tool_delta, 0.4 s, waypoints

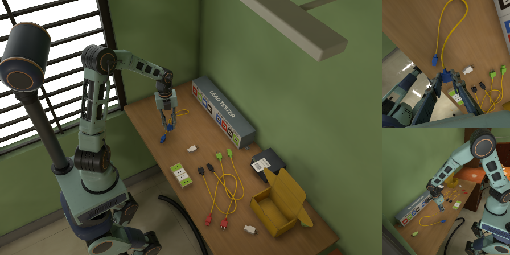R -87 1244 1066, 7 99 -14, 98 -5 18, 25. Base. Camera 1378, 1 76 64, 100 -1 0

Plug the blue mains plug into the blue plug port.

R529499450492495430475
